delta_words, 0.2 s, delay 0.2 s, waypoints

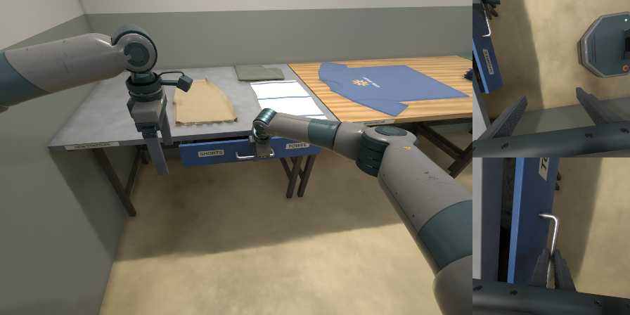R 85 621 701, -5 93 37, 14 38 -92, 12. L -187 373 432, 0 100 0, 13 0 -99, 110. Base. Head -7 41. Camera 1301, 0 66 75, 100 0 0

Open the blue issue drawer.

R right 8 near 63 cw 1 close 3 L up 1 near 1 B500500500 E499502
